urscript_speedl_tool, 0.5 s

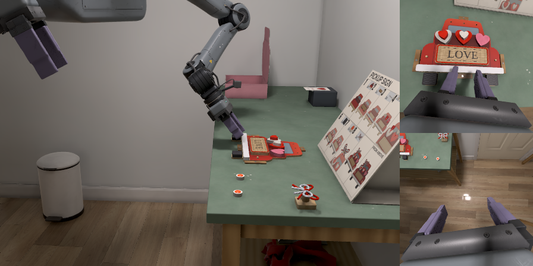R -248 95 687, 43 90 6, 16 -1 -99, 94. L 130 396 1280, 60 79 -12, -20 0 -98, 39. Camera 456, 0 30 95, 100 0 0

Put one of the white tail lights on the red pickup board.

speedl(in_tool([0.000, 0.000, 0.000, 0.00, 0.00, 0.00]), a=5) # right
rq_move(0) # right
speedl(in_tool([0.031, 0.243, 0.025, -0.24, 0.01, 0.30]), a=5) # left
rq_move(155) # left
